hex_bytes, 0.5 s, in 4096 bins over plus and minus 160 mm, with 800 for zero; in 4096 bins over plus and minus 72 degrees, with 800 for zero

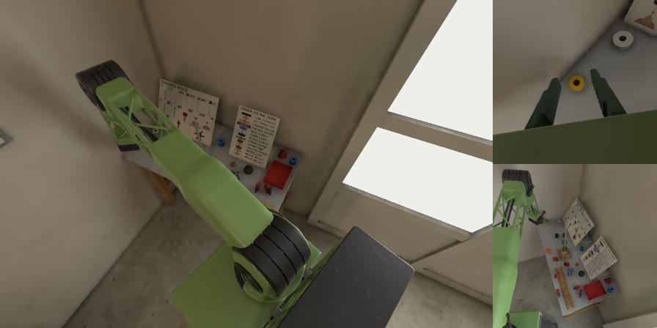R -661 1002 924, -32 67 67, 90 0 44, 53. Base. Camera 1066, 0 80 60, 100 0 0

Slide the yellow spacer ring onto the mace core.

7E57EB84F8008008007E5800800800
